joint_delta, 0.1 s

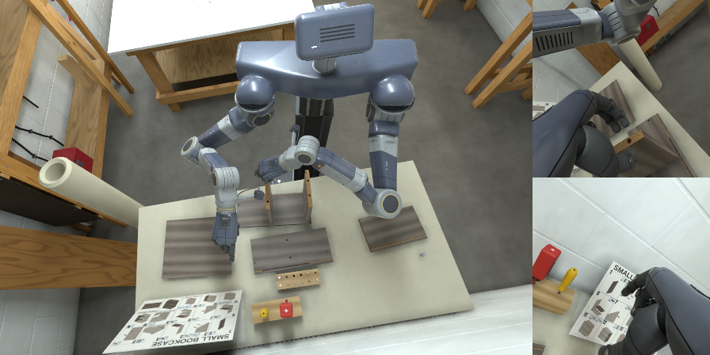R joints 65 61 -65 117 40 -79 33, 520 -260 1125, 29 1 -96, 96 1 29, 52, tips 15 1 125, 15 92 126, 6 43 74, -10 40 66, -21 39 60. L joints -5 70 -68 111 63 -80 24, 247 -164 1101, -3 -4 -100, -11 99 -4, 32, tips 15 -23 124, 24 -70 125, 7 -71 125, -10 -40 66, -21 -39 59. Torso joints 652. Base. Camera 659 -72 2031, -39 -10 -91, -8 99 -8

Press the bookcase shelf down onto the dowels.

R506503499504521504475499t500501500i500498500m500500500r500500500l500500499 L501494487502488498501499t500500500i500500500m500500500r500500500l500500500 B500500500
